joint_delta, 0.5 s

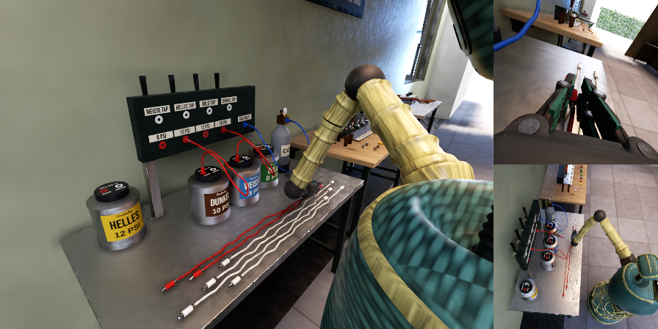R joints 129 32 -1 112 -122 -80 -20, 656 -647 64, 13 -94 -31, -99 -14 0, 14. Torso joints 502. Base. Camera 81 315 638, 69 -61 -39, -66 -75 0

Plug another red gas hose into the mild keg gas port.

R659528491561679488389486 B500500500
